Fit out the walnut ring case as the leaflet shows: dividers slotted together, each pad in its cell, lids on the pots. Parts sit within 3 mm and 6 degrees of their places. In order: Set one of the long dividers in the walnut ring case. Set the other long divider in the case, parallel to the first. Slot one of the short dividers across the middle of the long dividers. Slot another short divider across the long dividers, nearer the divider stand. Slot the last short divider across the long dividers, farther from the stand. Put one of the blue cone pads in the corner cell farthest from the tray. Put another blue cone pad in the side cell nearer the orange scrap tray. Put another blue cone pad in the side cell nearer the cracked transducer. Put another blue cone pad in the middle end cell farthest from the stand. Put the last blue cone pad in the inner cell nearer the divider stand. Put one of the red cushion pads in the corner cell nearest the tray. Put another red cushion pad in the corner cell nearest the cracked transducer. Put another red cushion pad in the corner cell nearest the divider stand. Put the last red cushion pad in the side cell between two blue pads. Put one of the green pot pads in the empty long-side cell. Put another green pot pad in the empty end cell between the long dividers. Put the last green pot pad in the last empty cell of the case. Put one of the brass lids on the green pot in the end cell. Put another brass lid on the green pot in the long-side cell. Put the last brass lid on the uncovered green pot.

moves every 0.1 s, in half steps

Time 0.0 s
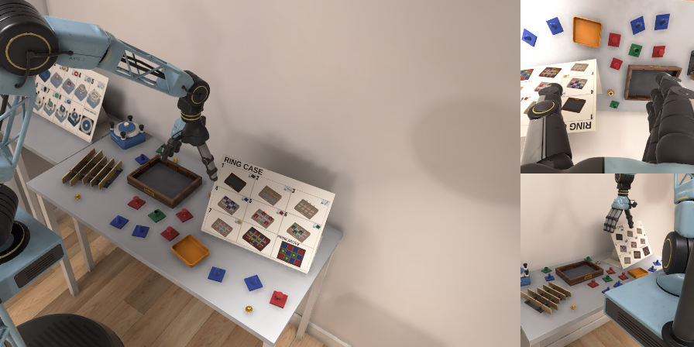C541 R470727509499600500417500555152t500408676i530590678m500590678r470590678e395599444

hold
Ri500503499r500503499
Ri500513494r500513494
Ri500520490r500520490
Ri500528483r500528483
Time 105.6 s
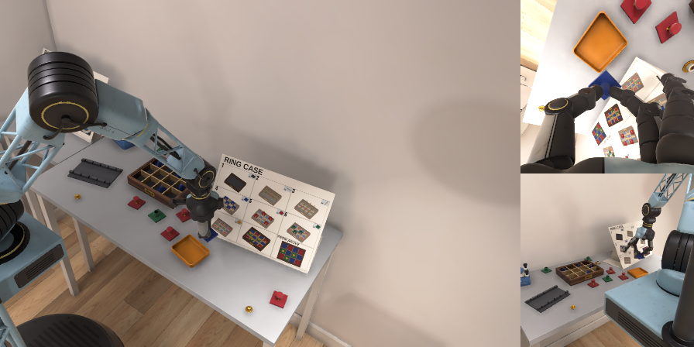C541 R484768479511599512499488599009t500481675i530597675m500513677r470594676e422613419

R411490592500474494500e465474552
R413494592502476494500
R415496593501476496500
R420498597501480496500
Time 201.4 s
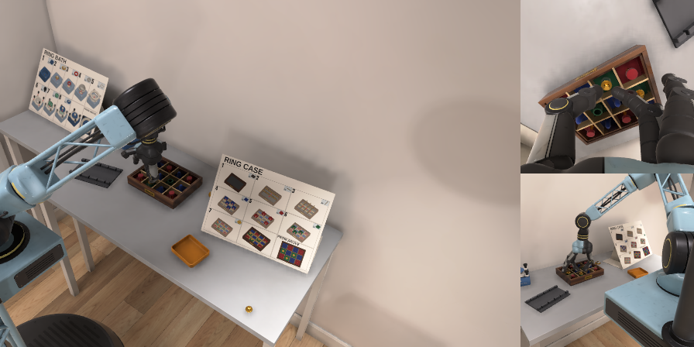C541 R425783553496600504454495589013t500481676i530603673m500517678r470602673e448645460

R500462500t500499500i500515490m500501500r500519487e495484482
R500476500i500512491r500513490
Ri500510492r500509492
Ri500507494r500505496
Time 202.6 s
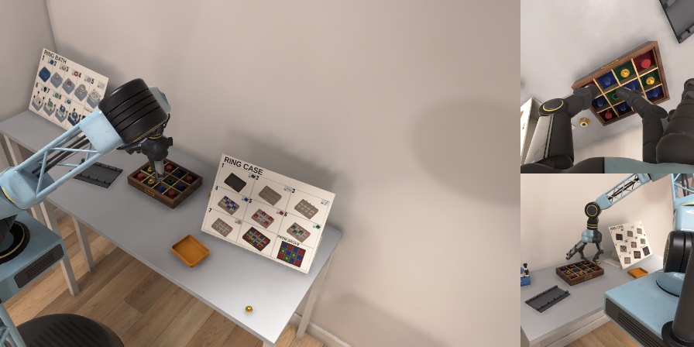C541 R435770540496600504455495589031t500472676i530625657m500526678r470624657e446636441

R579480399500502500500e495484394
R580488397498504499500e492490397
R580490397e489494400
R578492396498504499500e488498404
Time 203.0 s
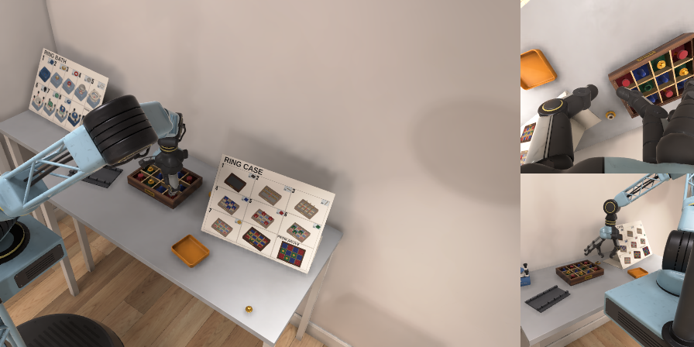C541 R450766520496600504456495590032t500472676i530625657m500526678r470625657e445634420

R579494395e487500408
R581498395500504500500e485502412
R580500397e484506416
R580500397499504497500e483510419
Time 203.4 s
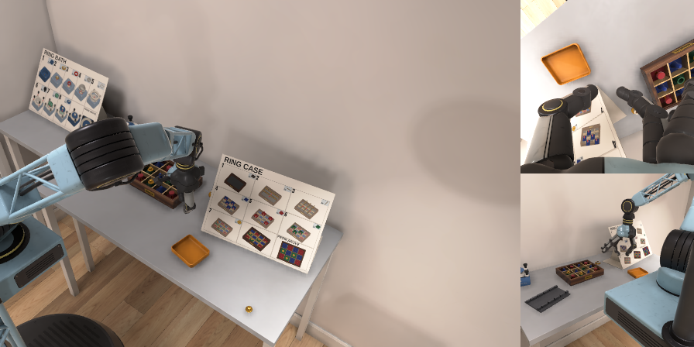C541 R466766499496600505458494591032t500471676i530625657m500526678r470625657e442635401

R580500397e484512424
R580502397499504497500e485514428
R578506396e485518433
R580508397500504500500e486522437
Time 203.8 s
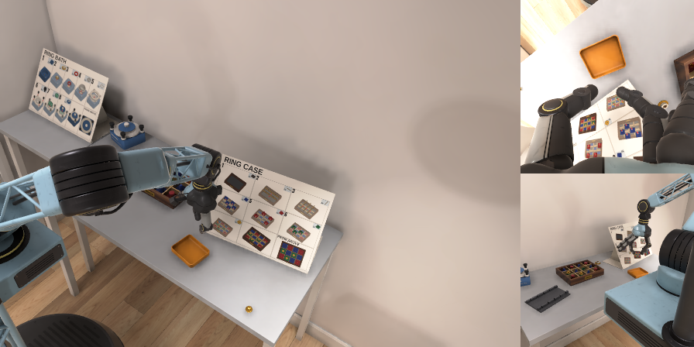C541 R482766478497600505460494591032t500471676i530625657m500526678r470625657e439638386

R580508397e489524440
R580510397499504497500e491526443
R578514396499504497500e493530448
R578518398e496534453
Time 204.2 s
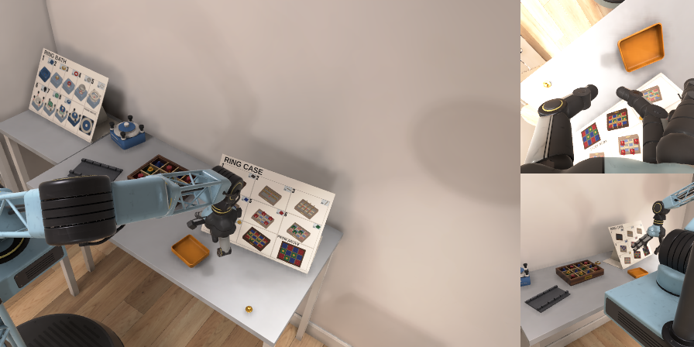C541 R498768457497600505462494592032t500471676i530625657m500526678r470625657e437644373

R578522398498502499500e501538456
R578528398499504497500e504542459
R576536402e507546463
R574546404e512552468
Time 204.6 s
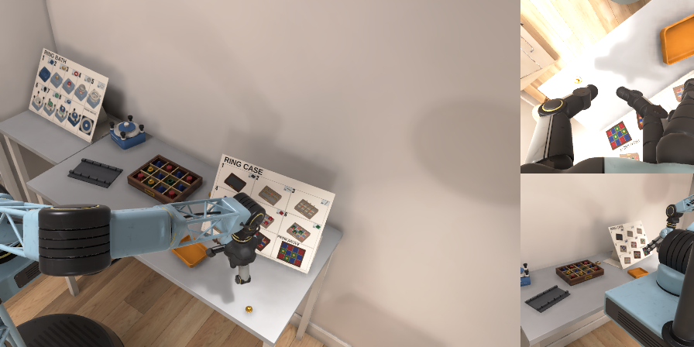C541 R514774437498600505464494593032t500471676i530625657m500526678r470625657e438653364

R563556419498502499500e516554476
R546560441e518550483
R525554466
R513540485
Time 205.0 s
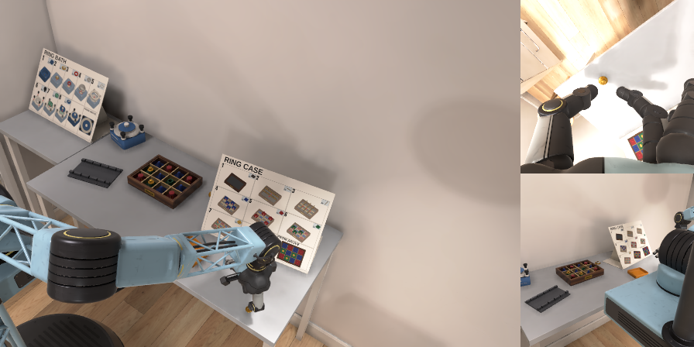C541 R524785424497600505465494593032t500471676i530625657m500526678r470625657e441664360

R503524497
hold
hold
hold
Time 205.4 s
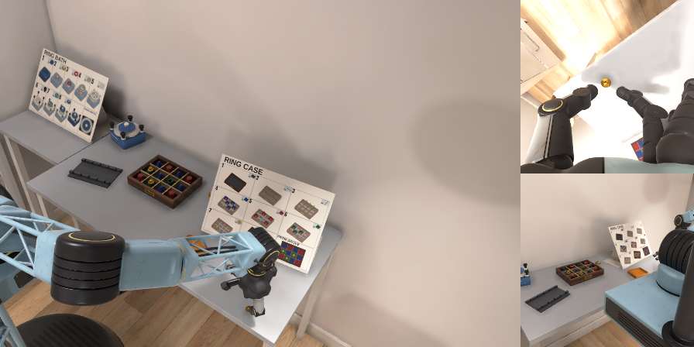C541 R524788423498600505465495593032t500471676i530625657m500526678r470625657e442665361

hold
R504488499
R509480499
R509492499
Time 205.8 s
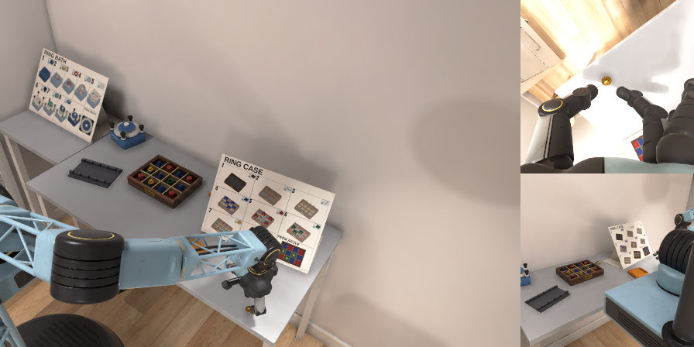C541 R525787423498600505465495593032t500471676i530625657m500526678r470625657e442664361

R506514502
R502518501
hold
hold
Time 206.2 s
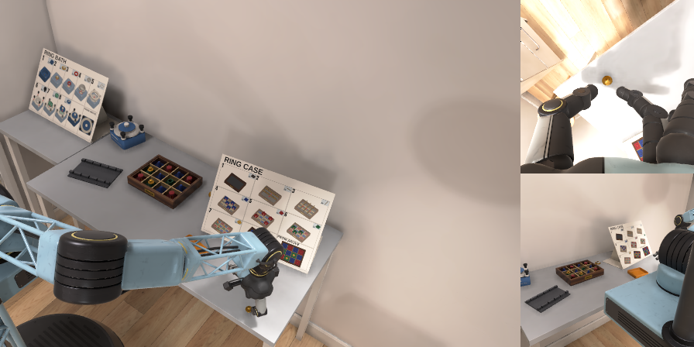C541 R526788423498600505465495593032t500471676i530625657m500526678r470625657e443665361

hold
hold
R497510501t500503500m500496500
R496522501t500505500m500495500
R494532500m500495500e504520493
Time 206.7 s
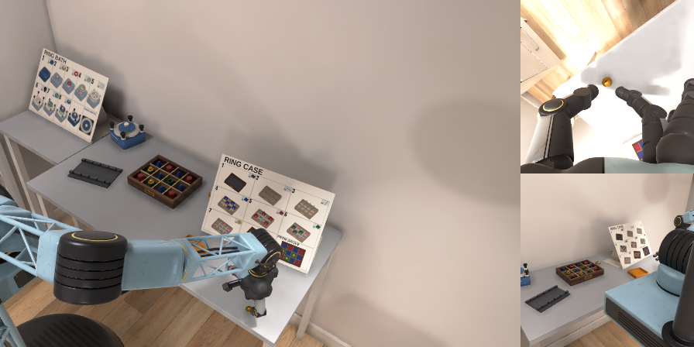C541 R525790423498600505465495593027t500473676i530625657m500524678r470625657e443666361

R496532499501500498500t500505500m500495500
R496526499t500505500m500495500
R497520501t500505500m500495500
Rt500505500m500495500
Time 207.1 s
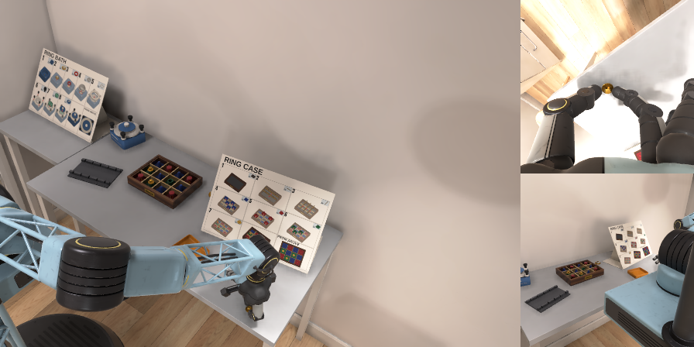C541 R525796423499600505465495593016t500479676i530625657m500518678r470625657e444669360

Rt500505500m500495500
Rt500501500m500498500
Rt500503498i500498502m500494497r500499501
Rt500503498i500494505m500492496r500496504
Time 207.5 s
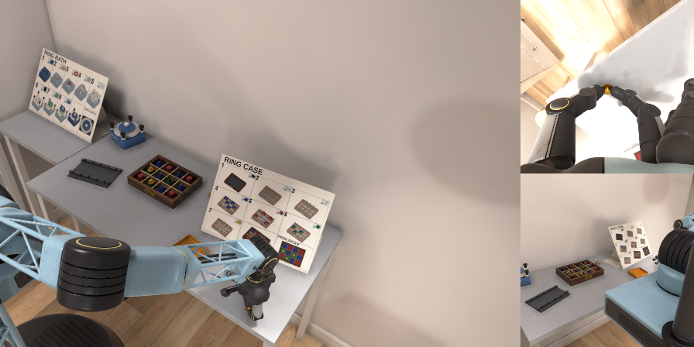C541 R525796423499600505465495593011t500482676i530624657m500515678r470625657e444669360

Rt500505498i500493506m500492497r500494505
Ri500492506r500494505
Rt500505499i500492506r500494505
Rt500506499i500492506m500493498r500492506
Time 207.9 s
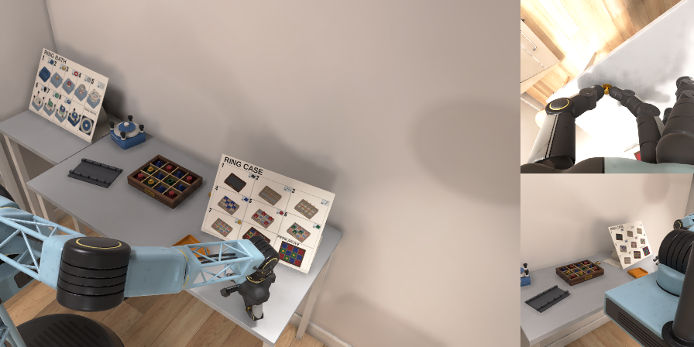C541 R525796423499600505465495593007t500483675i530615664m500513677r470618663e444669360

R499488502t500506498i500492505m500491497r500492506
R497464501t500507497i500492505m500490496
R487438515t500508497i500492505m500488495r500494504
R467420534i500492505r500494504e472444504
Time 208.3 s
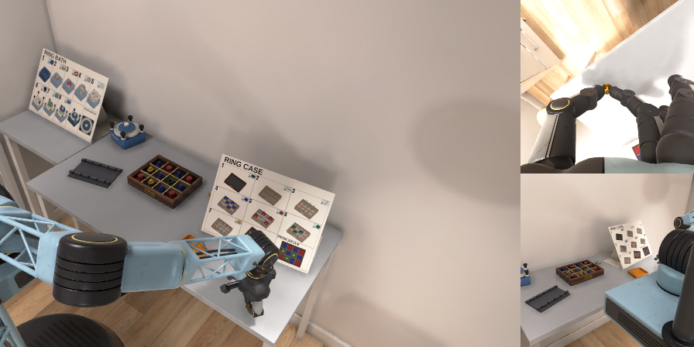C541 R524790424499600505465495593007t500483675i530606671m500513677r470610669e442665361

R449420557501498498500i500492505r500495503e470438510
R433430575i500493503r500496502e472436516
R425446588503498499500e477438526
R422460595503498499500i500497501r500496502e484442533
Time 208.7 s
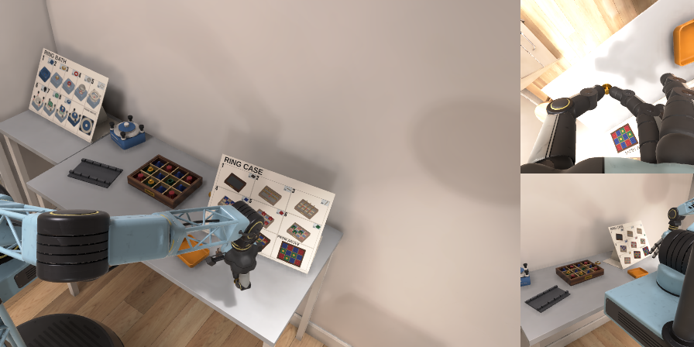C541 R512776438501600505464495593006t500484675i530597675m500513677r470604672e437652364

R422470597503496497500i500498501r500495502e489450536
R422474602503496497500e493454542
R424480604503496497500r500495502e498460547
R426482605503498497500r500495502e500462552
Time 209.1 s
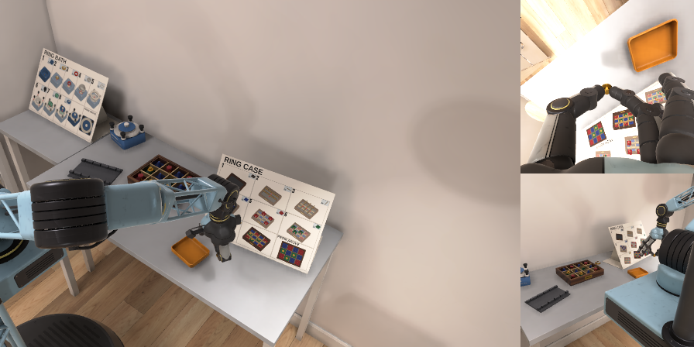C541 R496770458504600507461495592006t500484675i530595676m500513677r470598674e435641373

R425486607503498497500e505466558
R427490607503496497500e508470563
R429492608503496497500e510474568
R431494608503496497500e513476573
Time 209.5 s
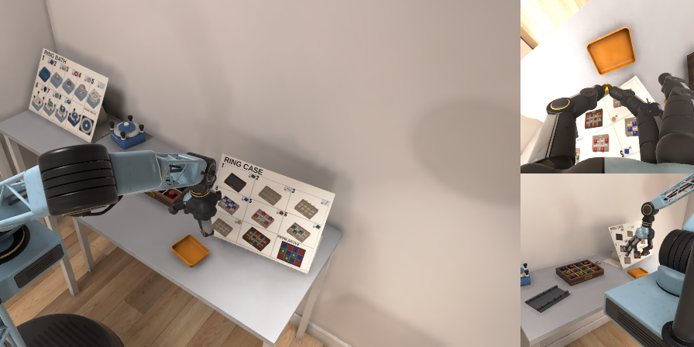C541 R482768479506599508460495591006t500484675i530595676m500513677r470595676e436635386

R433494609503496497500e514478578
R434498611504496495500e516482584
R434500611504496495500e515486588
R435502614e515490593
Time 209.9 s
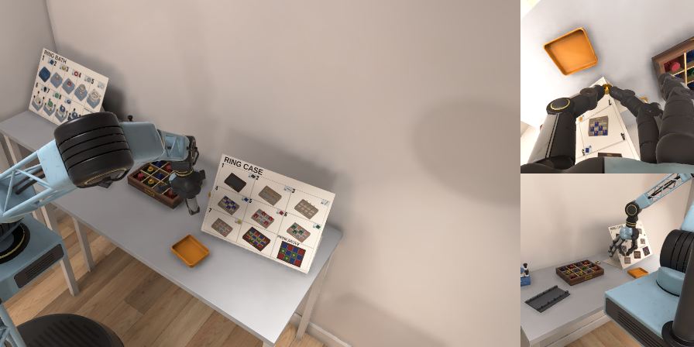C541 R469767501510599510457495590006t500484675i530595676m500513677r470595676e439630404

R438504613503498497500e517496595
R442506614503496497500e516500597
R442508614504496495500e515506601
R443510616e514512603
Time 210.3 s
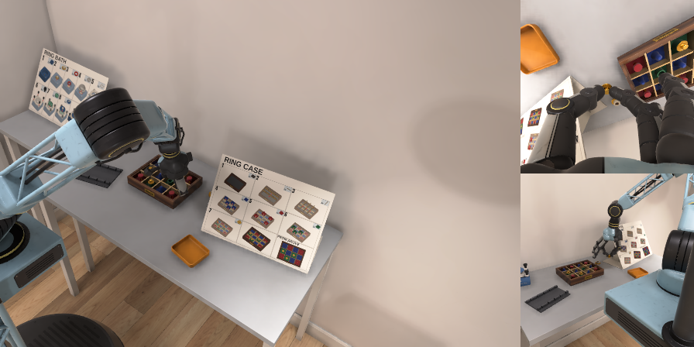C541 R457769524512599511455495589006t500484675i530595676m500513677r470595676e442630424

R445516617503498497500e514518605
R447520616503496497500e513524607
R454528607e512530604
R462534595503498499500e511534593
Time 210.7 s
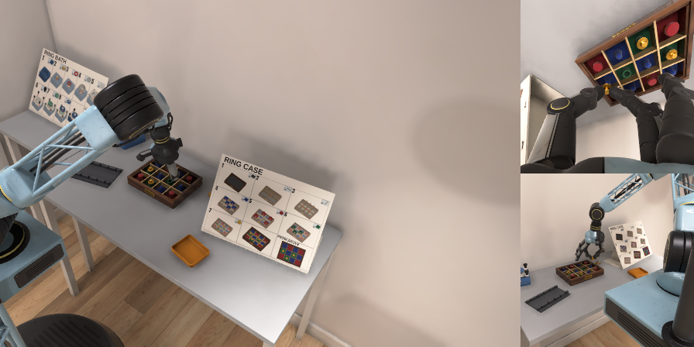C541 R446773547514598512454495589006t500484675i530595676m500513677r470595676e445635446

R474536571e511534573
R485532541503500499500e509526547
R495524515
R499512502
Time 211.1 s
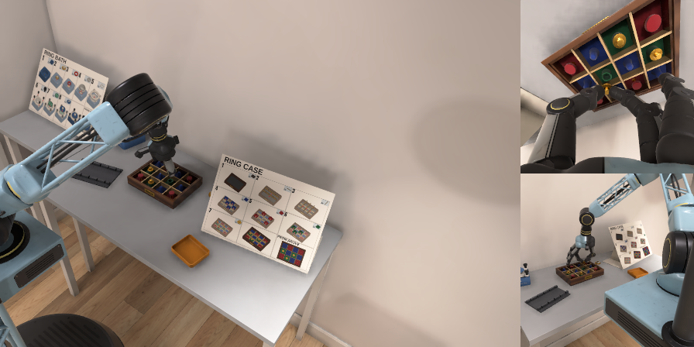C541 R443779557515598513454495589006t500484675i530595676m500513677r470595676e446641457

hold
hold
hold
hold
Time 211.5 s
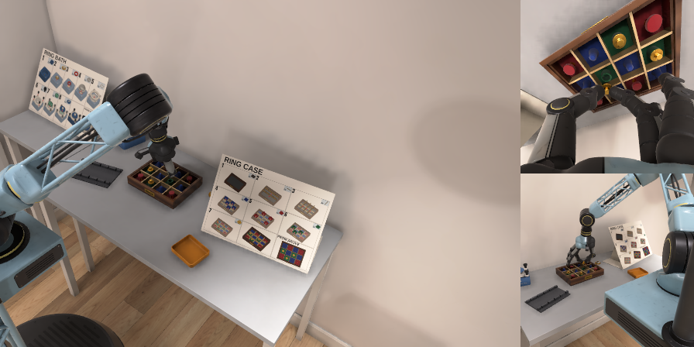C541 R443780557515598514454495588006t500484675i530595676m500513677r470595676e446641457

R498516499501500496500
R496532501502500492500
R494538500502500492500
R496528499502500494500
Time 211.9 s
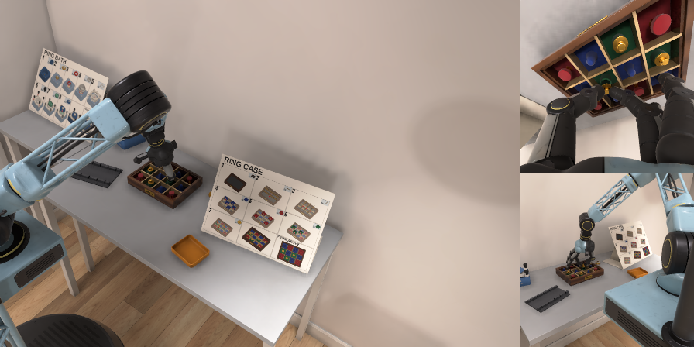C541 R442786557519597515453496588006t500484675i530595676m500513677r470595676e445641461

R499518497501500496500
R498510499
R496506499
R495502496499500502500
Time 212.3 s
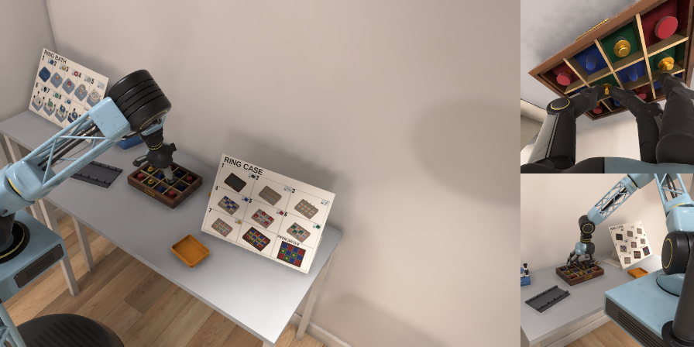C541 R442788557520597515453496588006t500484675i530595676m500513677r470595676e445642463

R501502498495500511500e521522486
R508502502489500522500
R513504504484500531500
R511504505484500531500
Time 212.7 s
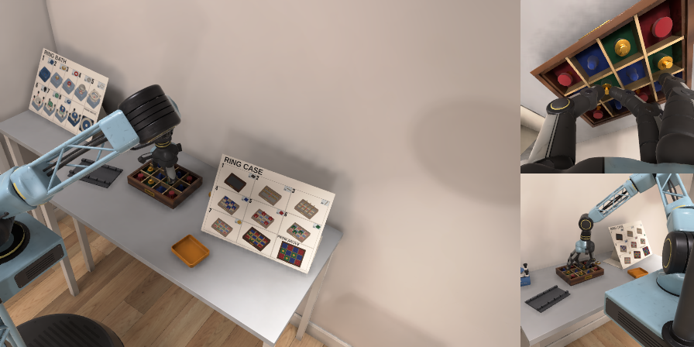C541 R442788557505600507454496589006t500484675i530595676m500513677r470595676e451649460

R507504504489500522500
R503504503495500511500
R499502502499500504500
hold
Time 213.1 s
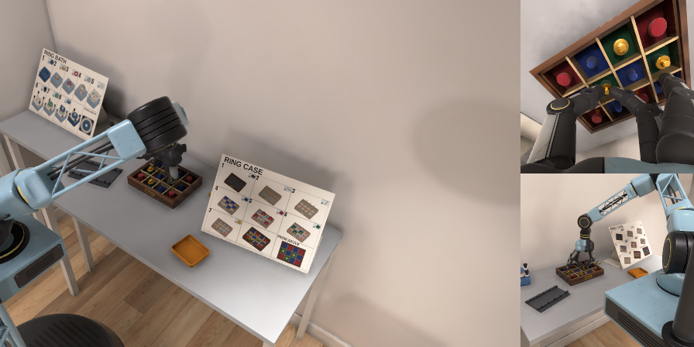C541 R443789557497600504454495589006t500484675i530595676m500513677r470595676e455655459

hold
hold
R500500500t500504498m500494498
R500498500t500501500m500499500
Rt500499500m500501500
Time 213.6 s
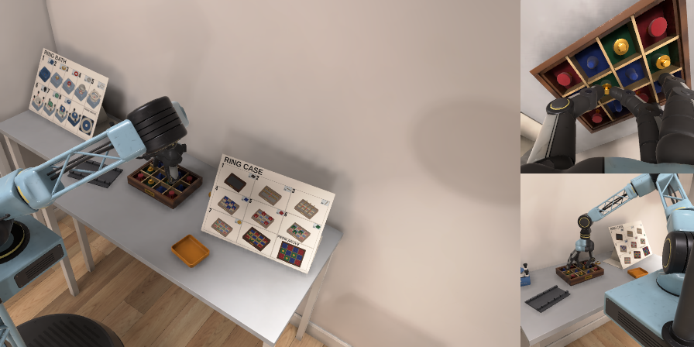C541 R443789557497600504454495589008t500483675i530595676m500514678r470595676e455655459

Rt500499500
Rt500499500m500501500
R500498500t500499500
R500492500t500499500
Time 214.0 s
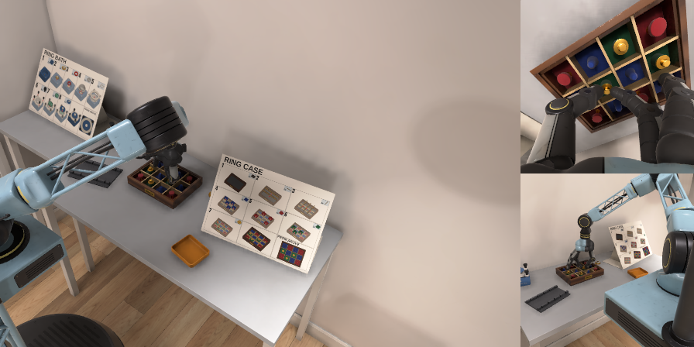C541 R443788557497600504454495589011t500482676i530595676m500515678r470595676e455655459

R500486500
R501474498i500509496m500501500r500509496
R501462498t500499500i500519490m500502500r500519490e496486484
R500456500i500519489r500520488e495484484
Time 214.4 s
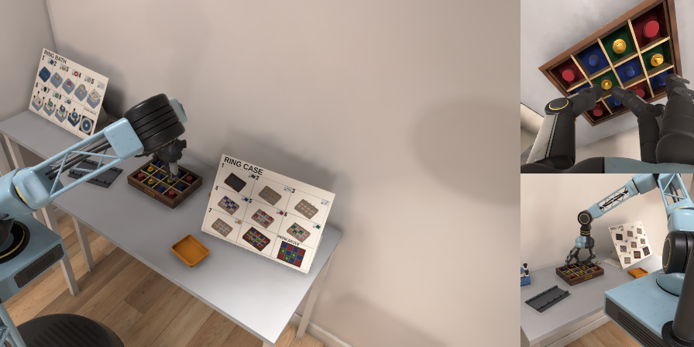C541 R443782557497600504454495589012t500481676i530608670m500516678r470607670e454653457

R500460500i500514490m500502500r500516489
R500476500t500499500i500510492r500513490
Ri500510492r500509493
Ri500508494r500506495
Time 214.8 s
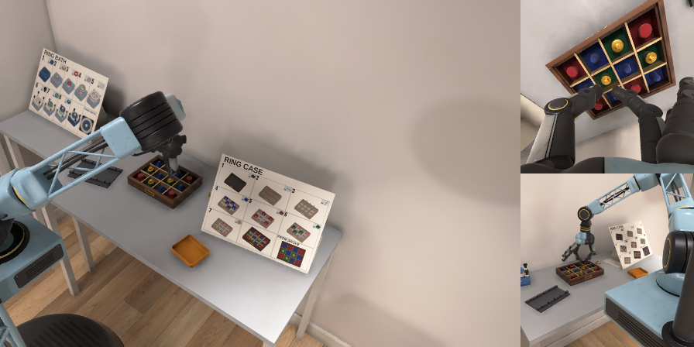C541 R443778557497600504454495589015t500480676i530622659m500518678r470623659e453650455

hold
hold
R498482499t500496500i500501499m500504500
R500462500t500493500i500502498m500508500
R500444500t500490500m500510500
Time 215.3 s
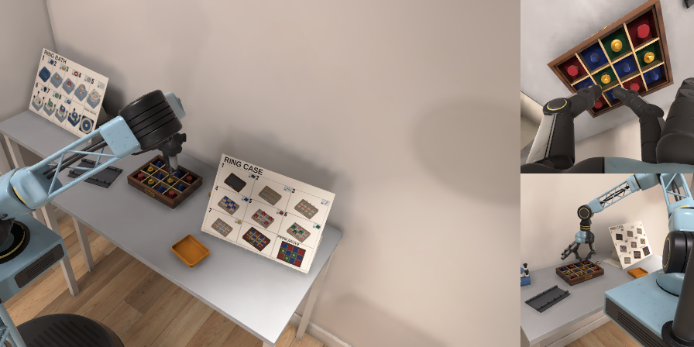C541 R443775557497600504454495589021t500477676i530623659m500521678r470624657e452648454

R500440500t500488500m500511500e487474481
R500436500t500488500m500512500e488476479
R500434500t500489500m500511500
R500434500m500507500
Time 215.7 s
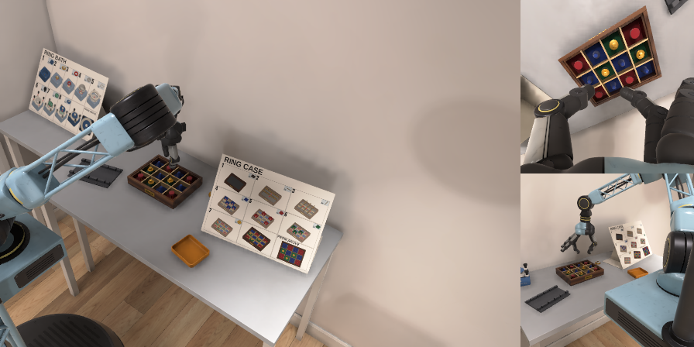C541 R443762557497600504454495589047t500464676i530623659m500535678r470624657e449643450

R500438500
R500448500
R498462499e495490490
R498480499e502498494
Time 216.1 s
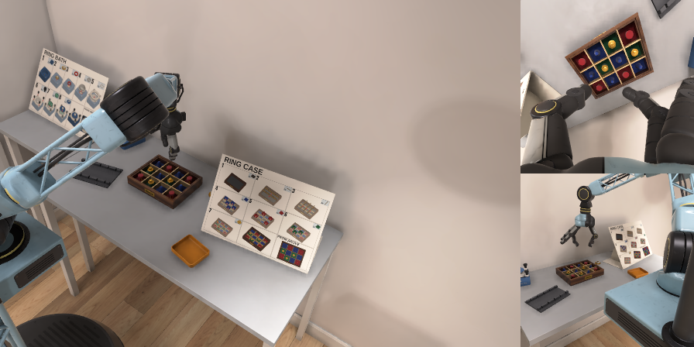C541 R443752557497600504454495589054t500460676i530623659m500538678r470624657e446638448

Re503502499
hold
hold
hold
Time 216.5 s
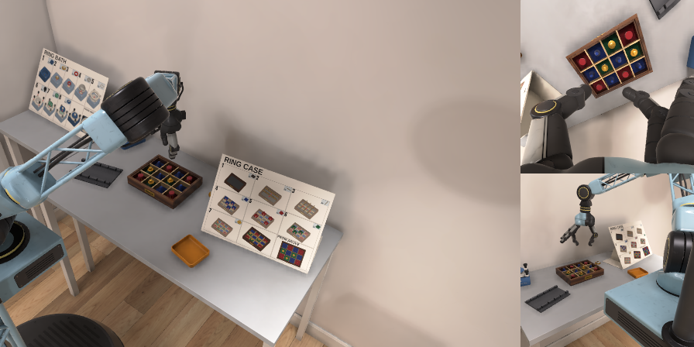C541 R443751557497600504454495589055t500460676i530623659m500538678r470624657e447638448

hold
hold
hold
hold
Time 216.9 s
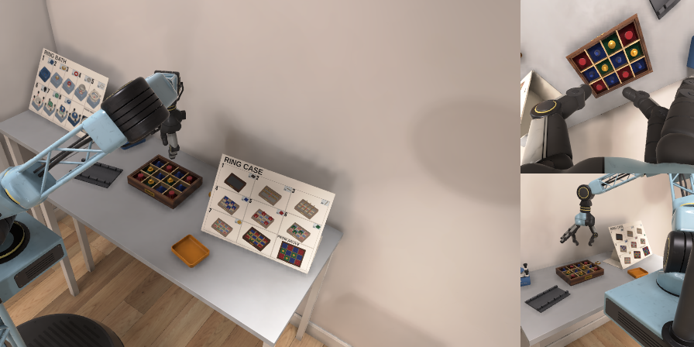C541 R443751557497600504454496589055t500460676i530623659m500538678r470624657e447638448

hold
hold
hold
hold
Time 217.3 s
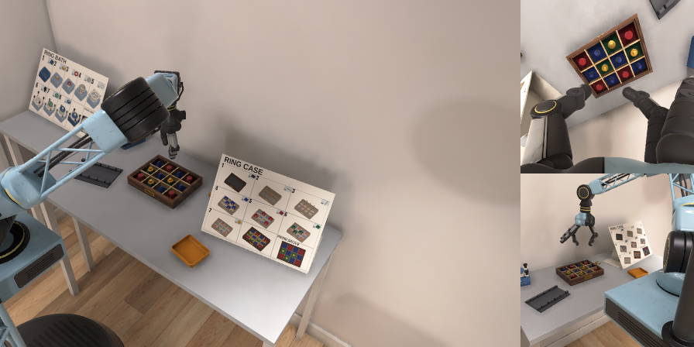C541 R443751557497600504454496589055t500460676i530623659m500538678r470624657e447638448

done
